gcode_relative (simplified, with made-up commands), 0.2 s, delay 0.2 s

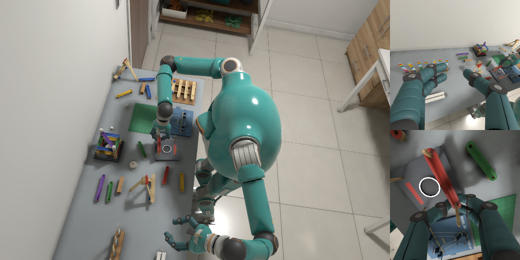R 360 -29 65, 7 -1 -100, 95 -30 7, 3, tips 0 -11 144, 12 9 146, -12 9 146. L 295 534 371, 73 -41 -54, -40 -90 15, 30, tips 0 24 146, 12 -23 147, -12 -23 147. Base. Camera 370 858 1421, -12 -57 -81, -99 1 14

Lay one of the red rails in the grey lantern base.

T1 G91 G1 X-0.3 Y-0.1 Z-9.7 A0.0 B0.0 C0.0 S0.0
T2 G91 G1 X0.0 Y0.0 Z0.0 A0.0 B0.0 C0.0 S29.9
